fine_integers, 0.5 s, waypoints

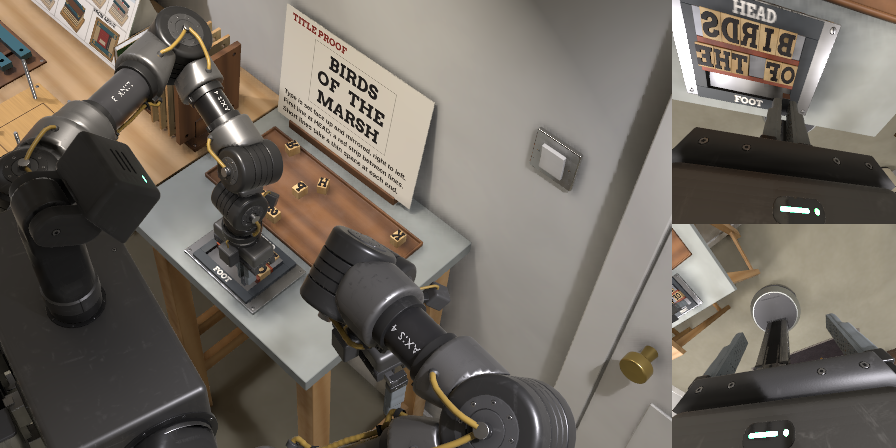R 344 -177 1259, 0 0 -100, 0 -100 0, 110. L 377 262 905, 0 0 -100, 23 -97 0, 9. Camera -18 -676 2347, 33 52 -79, 86 -51 1
34358,-17748,125933,-31394,-4,-19,11000,37727,26226,90452,-31193,-3593,11,887

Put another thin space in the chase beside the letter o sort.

34349,-17753,125934,-31393,22,-19,11000,38149,26343,89361,-31210,-3587,-7,0
